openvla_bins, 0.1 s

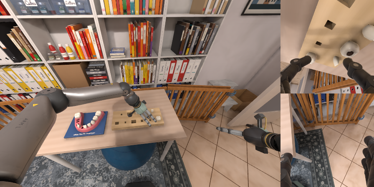R 505 192 508, 9 11 99, 100 1 -9, 126, tips 0 -75 145, 23 74 147, 0 74 147, -23 74 147. L 38 150 723, 39 54 74, -50 -56 67, 58, tips 0 39 145, 23 -100 131, 0 -37 147, -23 -102 129. Base. Camera 1441, 0 -75 -66

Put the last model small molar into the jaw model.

128 128 128 128 128 128 255 128 128 128 128 128 128 128 128 128 128 128 128 146 129 128 129 136 136 118 128 128 128 128 128 128 128 128 128 128 128 128 128 128 128
